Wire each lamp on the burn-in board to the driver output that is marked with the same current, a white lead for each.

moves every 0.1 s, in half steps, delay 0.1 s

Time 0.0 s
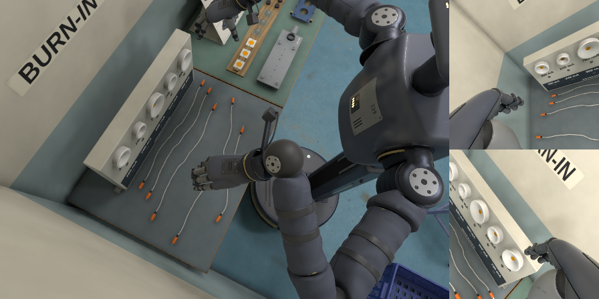C571 R505679407500600500400500505096t515488623i521606624m504606625r487607622l472604602e574669462 L508669293500600500600500495096t515512623i521394624m504394625r487393622l472396602e559652222

hold
Lm500502500
Li498500500m500519499r500511501l500502501
Li496500500m500544485r500542494l502524507
Li495500500m501556462r502564467l506554496
Lm502543456r503553448l507562468
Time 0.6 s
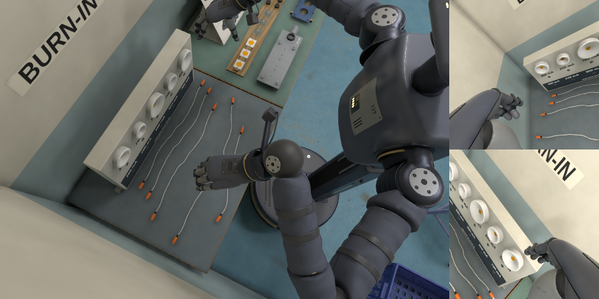C571 R505679407500600500400500505096t515488623i521606624m504606625r487607622l472604602e574669462 L508669293500600500600500495087t515512623i518395624m504426619r487420621l473409608e559652222

Li498500500m502520467r502525452l504540454
Lm501505486l502514464
Lm501501493
Lm500500495r500500498l501500497
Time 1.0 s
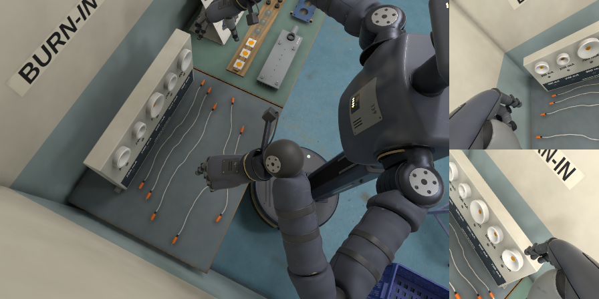C571 R505679407500600500400500505096t515488623i521606624m504606625r487607622l472604602e574669462 L508669293500600500600500495072t515512623i516395624m506457579r490460568l478462565e559652222

Rm500498500 Lr500500499l501500498
Ri498500500m500481499r500489501l500498501 Ll501500498
Ri496500500m500456485r500458494l502476507
Ri495500500m502444462r502436467l506446496 Ll500500498
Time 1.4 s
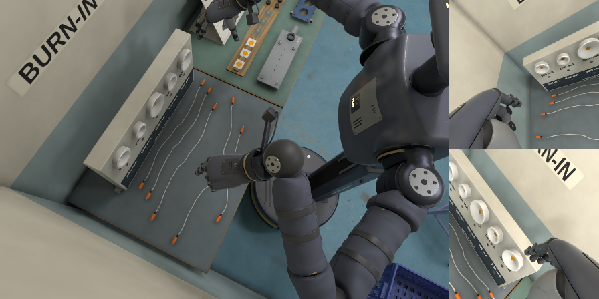C571 R505679407500600500400500505096t515488623i520606624m504595625r487601622l472603603e574669462 L508669293500600500600500495072t515512623i516395624m506457574r490460566l479462562e559652222

Ri496500500m502457456r503447447l507438468
Rm502480467r502475452l504460454
Ll500499499
Rm500498493l501500485
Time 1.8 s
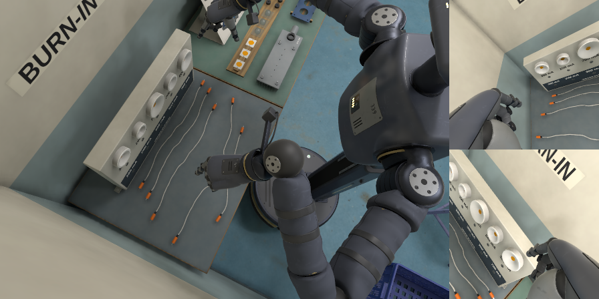C571 R505679407500600500400500505072t515488623i516605624m506544580r490540571l478538570e574669462 L508669293500600500600500495072t515512623i516395624m506457574r490460566l479462561e559652222

Rt500501500i500497501m500500495r500500497l501500494 Lt500499500i500501500
R502506498t500509501i500486501l501500496 L500506500t500491501i499509501
R501518496t500512501i500484501 L500518500t500489501i500511501
R501518496t500515501i500486500 L500520500t500485501i500516501
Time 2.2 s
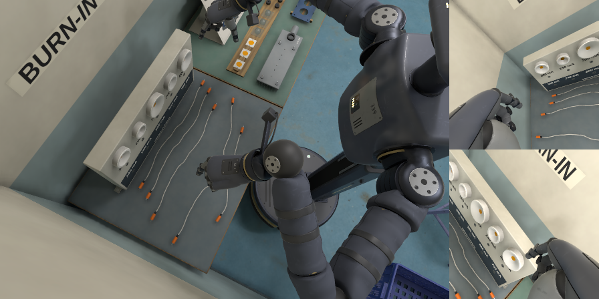C571 R505680407500600500400500505062t515493624i515596626m506543574r490540566l479539560e574669462 L508670293500600500600500495064t515507624i515400625m506457574r490460566l478461560e559652222

Rt500513500i500488500 Lt500487500i500514500
R500502500t500513500i500487500 Lt500487500i500513500
Rt500513500i500487500 Lt500487500i500513500
Rt500512500i500488500 Lt500487500i500513500
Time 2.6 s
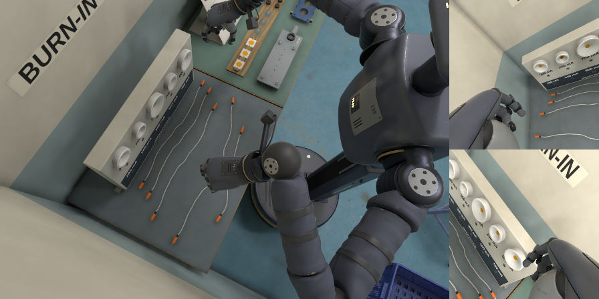C571 R505682406500600500400500505038t515509624i515580625m506543574r490540566l479539560e574670462 L508672293500600500600500495039t515491624i515417625m506457574r490460566l478461560e559653221

Rt500510500i500489500 Lt500489500i500512500
Rt500509500i500496500 Lt500491500i500510500
Rt500509500i500496500 Lt500492500i500504500
Rt500506499i500492498 L500500500t500495500i500502500
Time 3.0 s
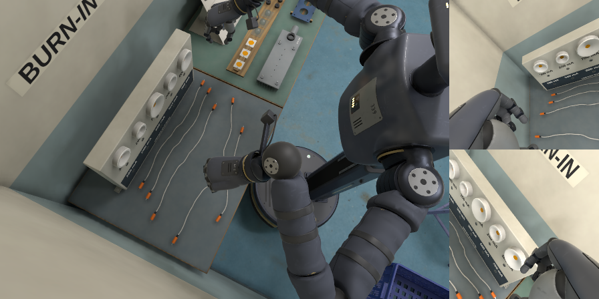C571 R505682406500600500400500505020t515521624i516569625m506543574r490540566l479539560e574670462 L508672293500600500600500495019t515478624i515431625m506457574r490460566l478461560e559653221

Rt500499500i499500500 L498506500496502501500t501485496i502517495m500500499r500500498l501500498
Rt500503499i500497499 L492518499490506503500t500497500i500502500m500500501r501500500l501500500
Rt502523493i503480493m500500498r500501498l500500498 L484532500484510504500t501484496i502515496m500500499r500500499l500500499e488526514
Rt500503500i500499500m500500501r500500501l501500500 L480546499477512507500t499506502i498492502m500499500e483544520
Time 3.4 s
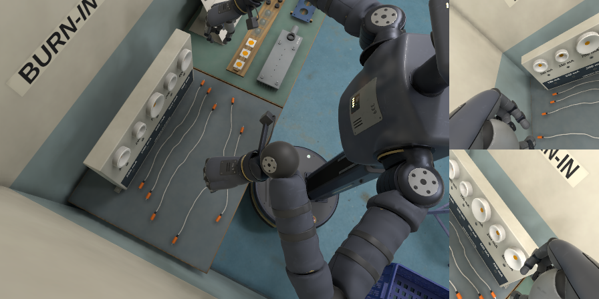C571 R505682406500600500400500505014t515526624i515566625m506543574r490540566l479539560e574670462 L506674292498600495600501492005t516469623i516440624m506457574r490460566l479461559e559654221

R500500500t501513497i502489497m500500499r500500499l500500499 L478560499469516508500t500505501m500500501r500500501l500500501e483550522
Rt499489503i498512504m500500501r500500501l500500501 L478570501463520509500t499509502m500500501r500500501e485558524
Rt499493502r500500501 L480574505461522509500e486568532
Rm500500501 L485578506459522510500e492578533
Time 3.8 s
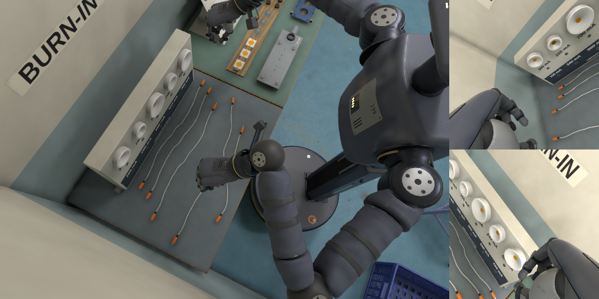C571 R505682406500600500400500505002t516534622i517559624m506543573r490540565l478539559e574670462 L501688291491595472598503479012t515472624i515434625m506456575r490460566l479461560e555665226

L493578507457522510500e499584536
L501574508457522508500e507586535
L507566507459520508500e513582537
L513558508463516507500e519578534
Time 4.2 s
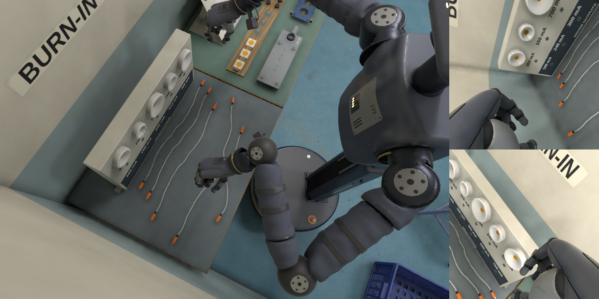C571 R505682406500600500400500505012t515528624i515565625m506543574r490540566l478539560e574670462 L499704292479581446593499462013t515473624i515434625m506456575r490460566l479461560e555683234

L519550508468512504500e523570533
L521540505472510504500e526560529
L519530504478506503500e523546523
L515522504484504502500e517534518
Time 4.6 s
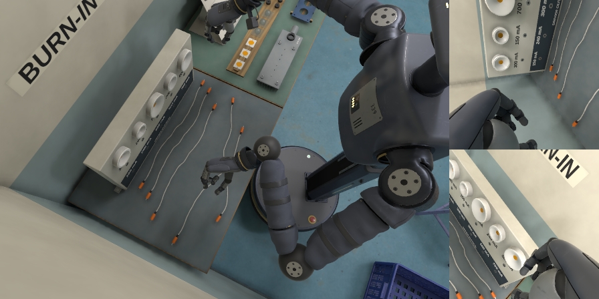C571 R505682406500600500400500505012t515528624i515565625m506543574r490540566l478539560e574670462 L503714293471566431589492455013t515473624i515434625m506456575r490460566l479461560e560698241

L508514503490502499500e510520511
Le504508503
hold
hold
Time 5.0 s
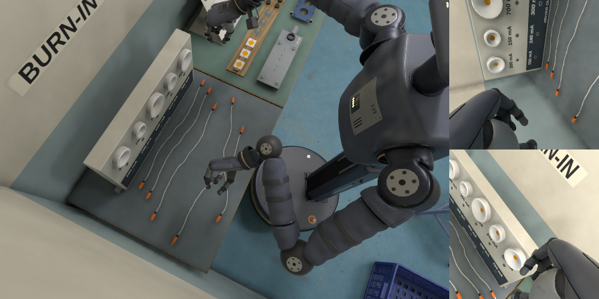C571 R505682406500600500400500505012t515528624i515565625m506543574r490540566l478539560e574670462 L505716293470561427588489454013t515473624i515434625m506456575r490460566l479461560e562703244

hold
Le513524510
Le532550528
L502500502500502500500e544562541
Le547562548
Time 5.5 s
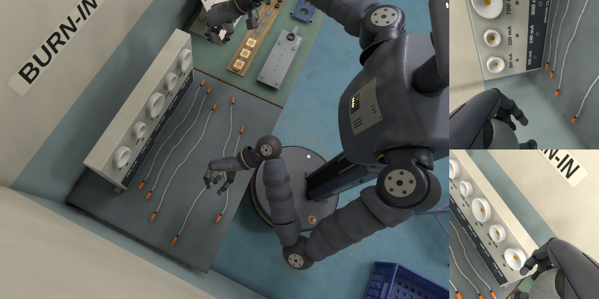C571 R505682406500600500400500505012t515528624i515565625m506543574r490540566l478539560e574670462 L505716293470562427588489454013t515473624i515434625m506456575r490460566l479461560e565708247

Le546560554
Le546554560
Le549550568
Le550544574
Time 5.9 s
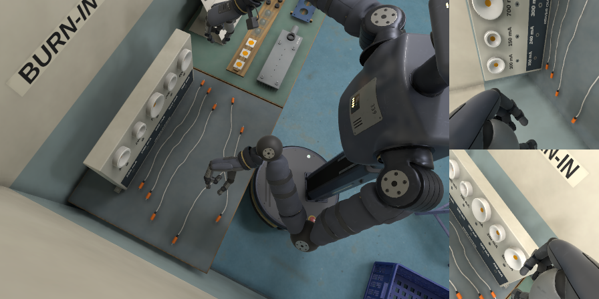C571 R505682406500600500400500505012t515528624i515565625m506543574r490540566l478539560e574670462 L505716293469562428588489454013t515473624i515434625m506456575r490460566l479461560e576721259

Le544534569
L500500500
L500500498498500502500
L500500498
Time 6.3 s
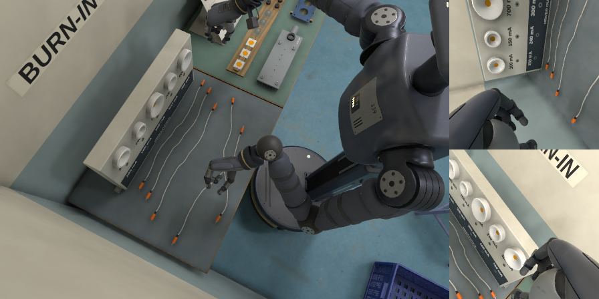C571 R505682407500600500400500505012t515528624i515565625m506543574r490540566l478539560e574670462 L505716293469562427588489454013t515473624i515434625m506456575r490460566l479461560e584728271

hold
hold
hold
R501502496496500501500
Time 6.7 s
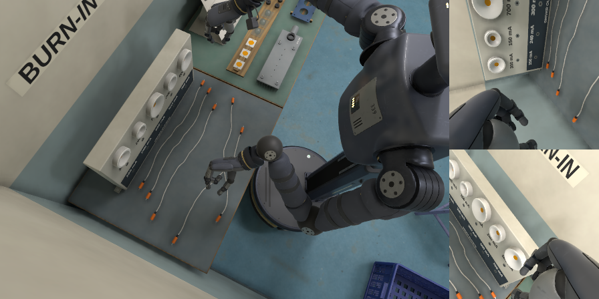C571 R505682406500600500400500505012t515528624i515565625m506543574r490540566l478539560e574670462 L505716293469561427588490454013t515473624i515434625m506456575r490460566l479461560e584728271

R500504488492502499500
R502504482486502498500e504500503
R505506475480502499500e511498509
R508506469473504498500e511500507
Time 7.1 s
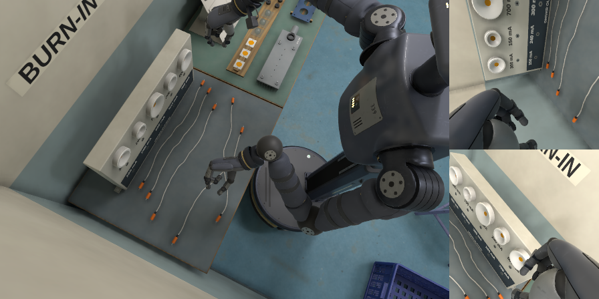C571 R505683403501600492400501506012t515528624i515565625m506543574r490540566l478539560e575670462 L505716293469561427588490454013t515473624i515434625m506456575r490460566l479461560e584728271

R509506460465508495500e511504507
R512506452459510493500e513506506
R515504448454510490500e517502510
R517496443448512485500e520500513
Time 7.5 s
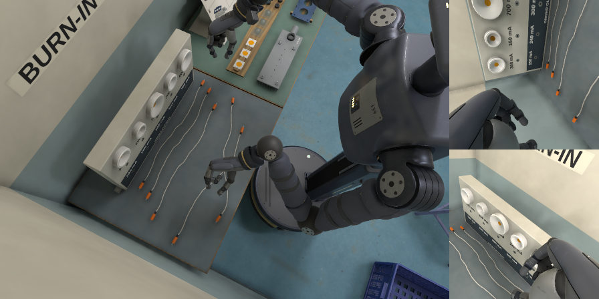C571 R508684392503594465401508510012t515528624i515565625m506543574r490540566l478539560e577671464 L505716293469561427588490454013t515473624i515434625m506456575r490460566l479461560e584728271

R520492441441516480500e520502511
R522484441434520477500e522504511
R523476442430522471500e526502513
R521468447425524464500e526500513
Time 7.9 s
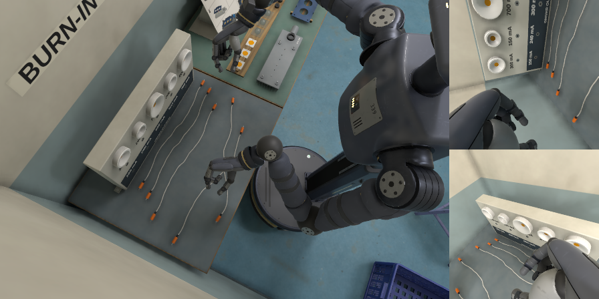C571 R512681378509567426406529515012t515528624i515565625m506543574r490540566l478539560e581671466 L505716293469561427588490454013t515473624i515434625m506456575r490460566l479461560e584728271

R518458455421528456500e528498514
R513450462416530449500e528498514
R504444473412530443500e526500511
R496440484411530441500e523504509
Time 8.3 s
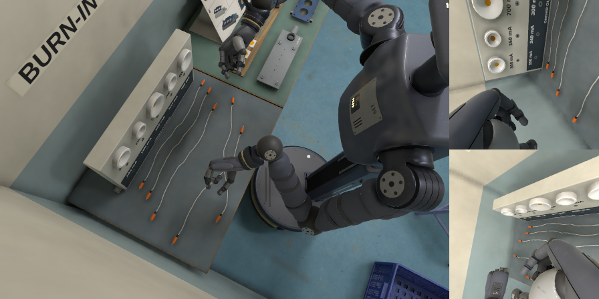C571 R515669367503508400425567503012t515528624i515565625m506543574r490540566l478539560e587671469 L505716293469561427588490454013t515473624i515434625m506456575r490460566l479461560e584728271

R488440498411528441500e521504507
R479444509412528443500e517506504
R470450518412528447500e512510502
R463458525412526449500e504516497
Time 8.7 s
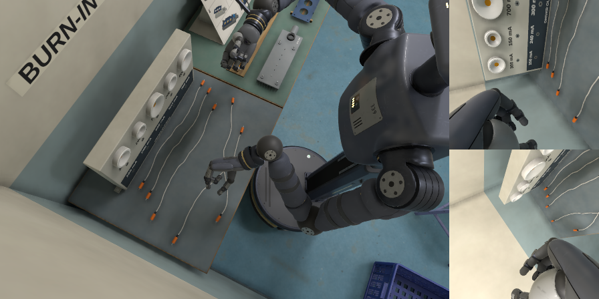C571 R511654368472449418457582464012t515528624i515565625m506543574r490540566l478539560e592671471 L505716293469561427588490454013t515473624i515434625m506456575r490460566l479461560e584728271

R454466532415524453500
R450476537418526457500
R447490539418528461500
R449504539421528464500
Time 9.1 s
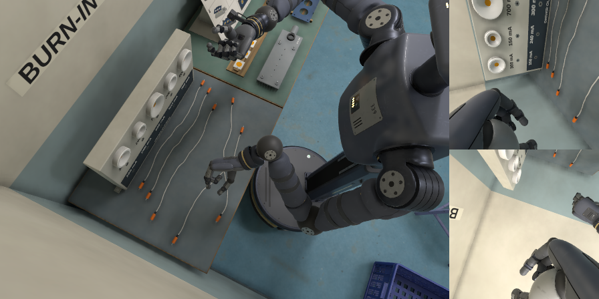C571 R499646378438428469471558424012t515528624i515565625m506543574r490540566l478539560e591675469 L505716293469561427588490454013t515473624i515434625m506456575r490460566l479461560e584728271

R451520541425528464500
R455536540428528461500e470536470
R463552537432530461500e470530470
R472568534436532460500e471532468
